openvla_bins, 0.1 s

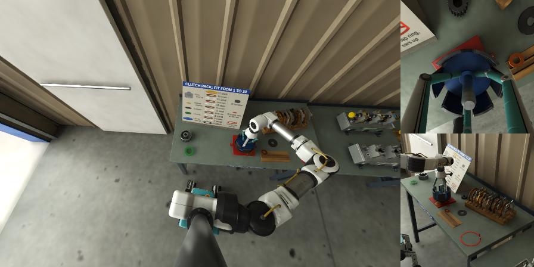R 350 68 1119, 2 45 89, 45 80 -41, 35, tips 0 -23 198, 21 14 199, -21 13 200. Base. Camera 1115, -1 -42 -91

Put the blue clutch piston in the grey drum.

128 128 128 128 128 128 52 128 121 129 137 132 130 119 133 130 128 128 128
